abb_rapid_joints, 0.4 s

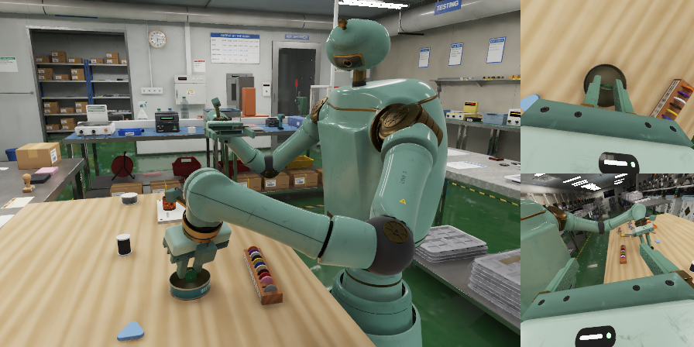R joints 45 28 -10 109 -91 101 -77, 436 -107 251, -20 98 -7, 98 20 1, 110. L joints 54 47 -31 90 -135 105 -73, 569 289 44, 20 -44 -87, -90 -43 0, 24. Torso joints 267. Camera 542 914 396, -18 -95 -25, -98 18 0
T_ROB_R: MoveAbsJ [44.7,27.9,-9.9,108.7,-91.3,100.7,-76.7], vmax, fine, tool0;
T_ROB_R: g_MoveTo 110.0;
T_ROB_L: MoveAbsJ [54.0,46.8,-30.9,89.7,-135.1,104.8,-73.4], vmax, fine, tool0;
T_ROB_L: g_MoveTo 24.1;
Set_torso [267.3];

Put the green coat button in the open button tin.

T_ROB_L: MoveAbsJ [52.4,46.5,-30.8,89.2,-135.0,102.9,-73.6], vmax, fine, tool0;
T_ROB_L: g_MoveTo 20.2;
